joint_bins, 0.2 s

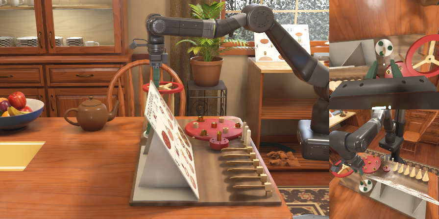R joints -21 57 28 0 95 9, 737 187 1016, 0 0 -100, 20 -98 0, 36. Torso joints 399. Base. Camera 375 1691 1382, 21 -93 -29, -98 -21 -1

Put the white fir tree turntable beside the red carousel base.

128 129 138 128 117 128 83 128 128 128 128
